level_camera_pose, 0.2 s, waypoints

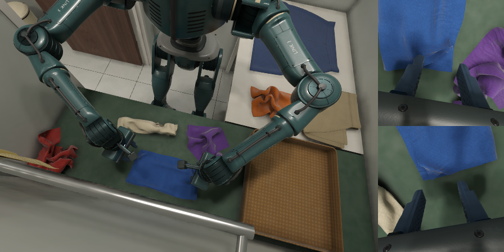R -196 667 142, 12 99 -6, -40 -1 -91, 47. L 59 669 73, -19 98 9, 40 -1 91, 47. Base. Camera 1530, 4 93 36, 100 -5 0
R451667285512599494460499409047 L515667268481598509540499591047 B500500500

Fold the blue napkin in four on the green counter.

R452664286511599493455499411048 L516665267486599509545498589047
